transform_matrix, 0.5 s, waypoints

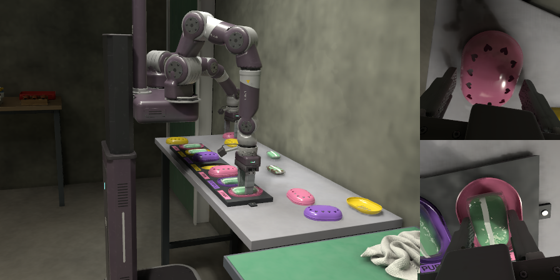R 237 -376 32, 0 0 -100, 1 -100 0, 49. L 529 474 24, 0 0 -100, 17 -98 0, 90. Base. Camera -328 -1597 520, 32 92 -23, 94 -33 3
right matrix: 1.000 0.007 0.000 0.237 0.007 -1.000 -0.005 -0.376 0.000 0.005 -1.000 0.032; gripper: 0.049
left matrix: 0.985 0.174 -0.005 0.529 0.174 -0.985 0.003 0.474 -0.004 -0.004 -1.000 0.024; gripper: 0.090
base: 0.000 0.000 0.000

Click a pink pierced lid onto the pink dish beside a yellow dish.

right matrix: 1.000 -0.007 -0.003 0.237 -0.007 -1.000 -0.002 -0.376 -0.003 0.002 -1.000 0.030; gripper: 0.064
left matrix: 0.986 0.165 0.000 0.529 0.165 -0.986 0.005 0.474 0.000 -0.005 -1.000 0.021; gripper: 0.070
